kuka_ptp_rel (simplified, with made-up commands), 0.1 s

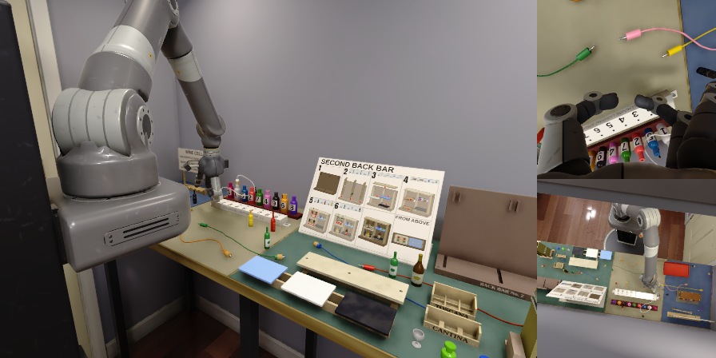R joints -46 40 -14 106 16 36 -63, 507 331 941, 4 10 -99, 37 92 11, 24, tips 0 -25 158, 30 125 157, 0 23 160, -30 122 159. Torso joints 860. Base. Camera -106 -501 1275, 73 64 -25, 66 -75 1

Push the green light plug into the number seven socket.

PTP_REL {A1 1.63, A2 -0.03, A3 0.70, A4 0.26, A5 1.61, A6 1.72, A7 0.58}
GRIP(24.0)
